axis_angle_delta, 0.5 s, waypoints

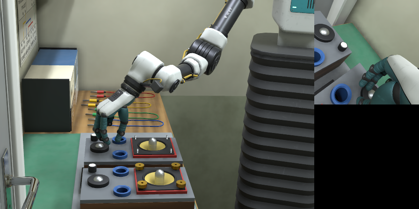R 567 -494 150, 2 -2 -100, 66 -75 3, 17, tips 15 29 124, 23 61 126, 6 62 125, -10 40 66, -21 39 59. Base. Camera 1743 -95 697, -92 -21 -34, -24 97 4

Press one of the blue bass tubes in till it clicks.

position: 1.1 2.8 -1.1; rotation: 0.35 0.38 0.86 0.8; gripper: 0.3; thumb: 0.0 0.9 0.0; index: 0.0 -0.4 0.0; middle: 0.0 -0.7 0.0; ring: 0.0 0.0 -0.1; little: 0.0 -0.1 0.0
base: 0.0 0.0 0.0
